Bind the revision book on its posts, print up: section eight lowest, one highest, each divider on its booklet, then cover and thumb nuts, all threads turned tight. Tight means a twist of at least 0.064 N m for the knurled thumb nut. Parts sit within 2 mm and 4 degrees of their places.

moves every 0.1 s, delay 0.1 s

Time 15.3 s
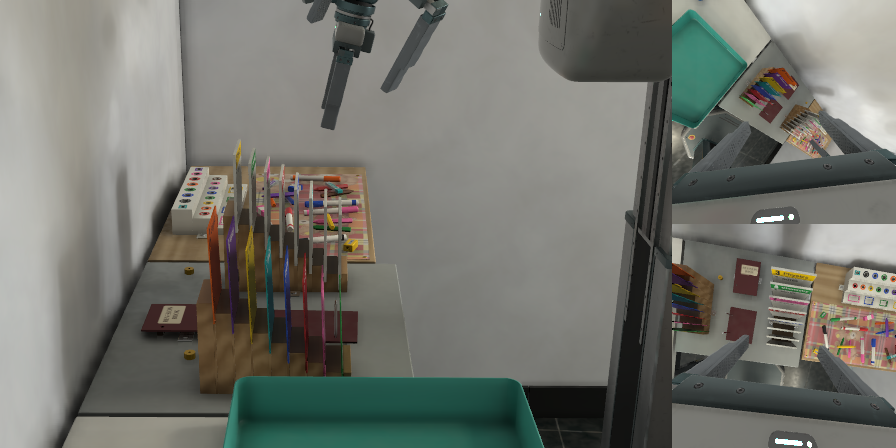C520 R497610689477597500500500600128e519548773 L502560570460580544429442541128e591481487

L476508496523477502500e504516492
L478507495525478501500e504517493
L481507494526479501500e504518493
L483506493528479500500e504518493
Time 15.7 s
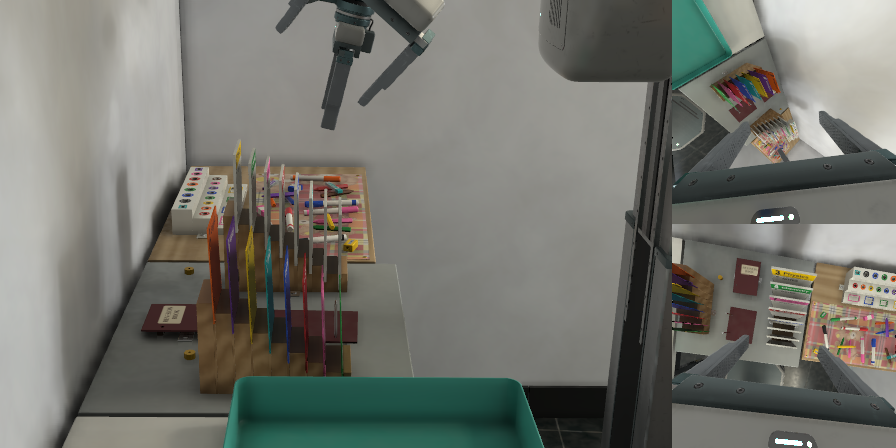C520 R497610689477597500500500600128e519548773 L494563568447566553424435504128e593487484

L487505493529480499500e504519493
L490505493530482499500e504520493
R501499501 L494504493531483498500e504521493
L498504493533485498500e504522492
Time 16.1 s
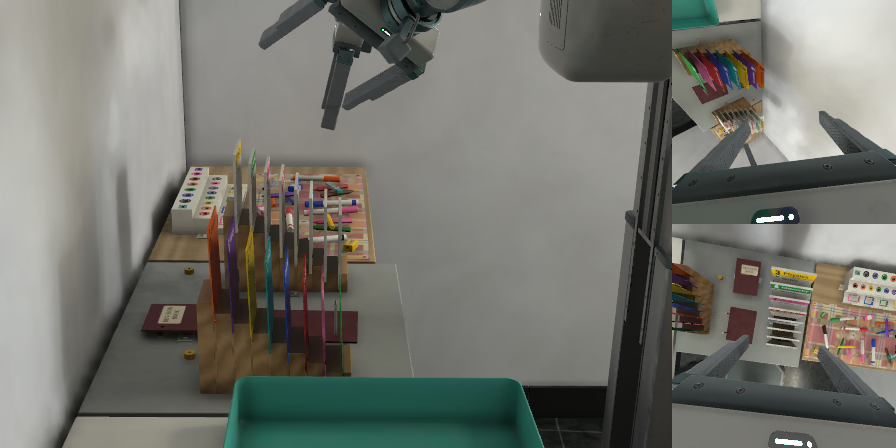C520 R497610689477597500500500600128e519548773 L490565566435547560426442465128e595494481

L504503494534486497500e504523493
L509502495536488497500e505523492
L514500495537490496500e506526493
L519499496538493495500e505527494
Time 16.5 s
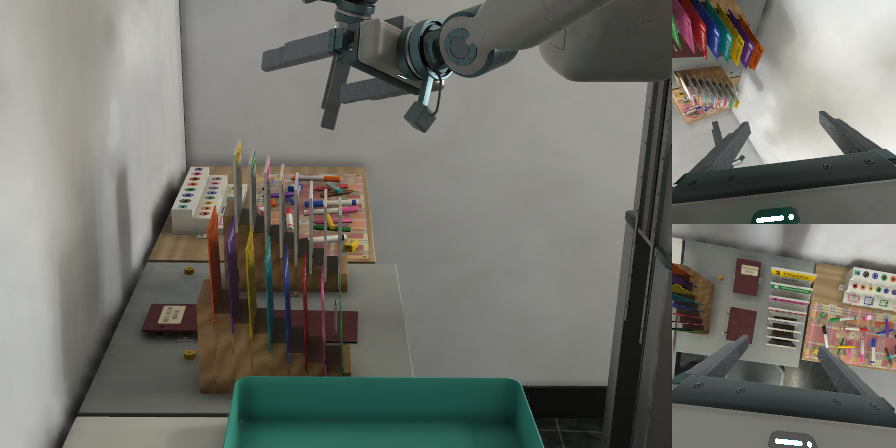C520 R497610689477597500500500600128e519548773 L491566563427524564432466435128e597501479

L524497497539495495500e505527494
L529496498540497495500e504526494
L534494498541500494500e504526495
L539493497543502494500e504528495
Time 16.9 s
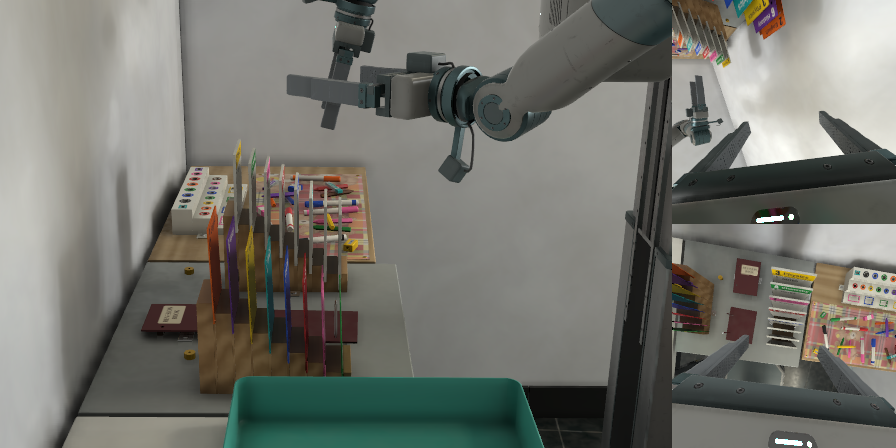C520 R497610689477597500500500600128e519548773 L500566562424498565435504424128e598509478

L545491497544505493500e504527496
L550489496544507493500e503527497
L554486494545510493500e502527498
L557485492546512494500e503528497
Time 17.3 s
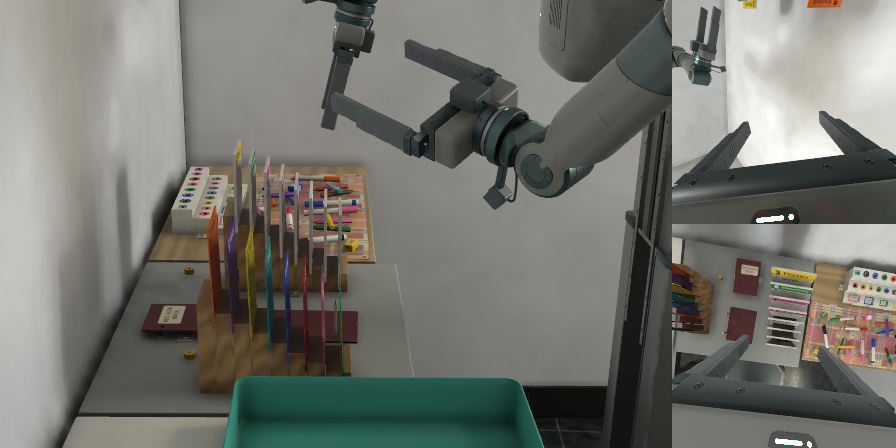C520 R497610689477597500500500600128e519548773 L516563560427471562432545442128e600516476

L559484489547514494500e502527497
Re500501500 L556484485550516493500e500531499
L534489480553513490500e495541500
L495502480551507486500
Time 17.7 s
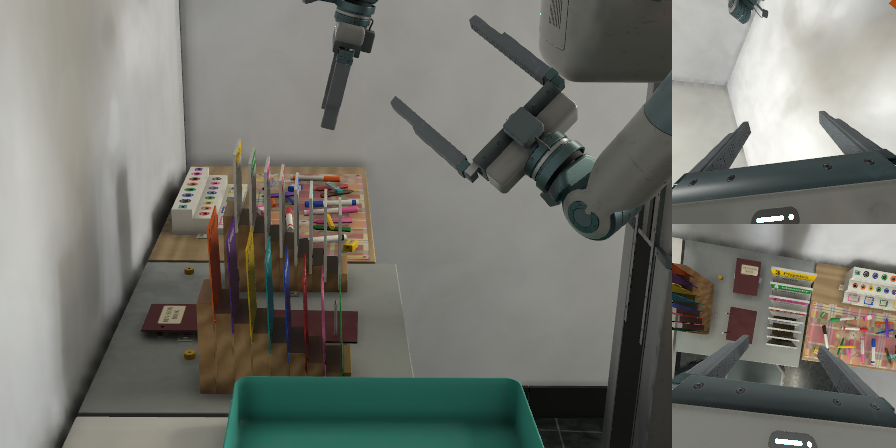C520 R497610689477597500500500600128e519548773 L533558554432443546434575494128e600526476

L458514485544501483500
L435523492537497482500
L429527497532496481500
L429529502530497479500
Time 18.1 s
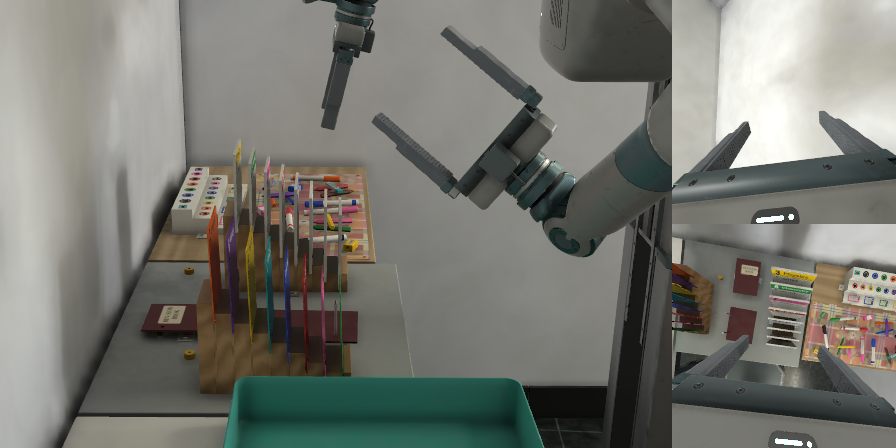C520 R496610689477597500500500600128e519548773 L516564551421443522448582525128e593546478

L433530507531499479500
L437530512531500479500
L441530515531501479500
L444529515529501479500
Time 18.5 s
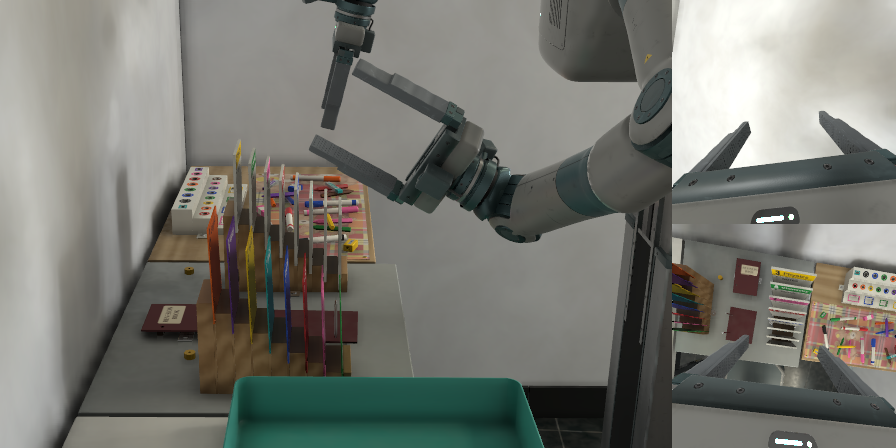C520 R497610689477597500500500600128e519548773 L494574553409458504467577554128e584561482

L449527512526499480500
L454525507522497481500
L460524503519495481500
L464522499516494482500
